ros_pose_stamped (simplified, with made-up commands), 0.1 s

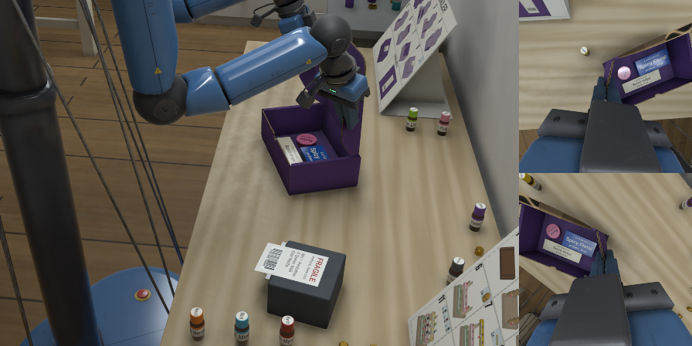R 489 -216 189, 35 14 -93, 42 -91 3, 6. L 529 58 191, 30 -23 -93, -66 -75 -3, 6. Base. Camera -112 -1176 851, 32 75 -58, 93 -37 2
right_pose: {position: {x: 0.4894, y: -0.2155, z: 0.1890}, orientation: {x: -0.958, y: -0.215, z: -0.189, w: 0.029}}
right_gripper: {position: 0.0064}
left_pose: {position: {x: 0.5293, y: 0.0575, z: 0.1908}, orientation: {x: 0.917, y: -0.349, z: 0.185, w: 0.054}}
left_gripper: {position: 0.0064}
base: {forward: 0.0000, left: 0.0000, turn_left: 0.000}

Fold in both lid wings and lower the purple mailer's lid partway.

right_pose: {position: {x: 0.4818, y: -0.1971, z: 0.1854}, orientation: {x: -0.976, y: -0.029, z: -0.216, w: -0.001}}
right_gripper: {position: 0.0002}
left_pose: {position: {x: 0.5163, y: 0.0422, z: 0.1869}, orientation: {x: 0.962, y: -0.167, z: 0.215, w: 0.030}}
left_gripper: {position: 0.0005}
base: {forward: 0.0001, left: -0.0002, turn_left: 0.000}
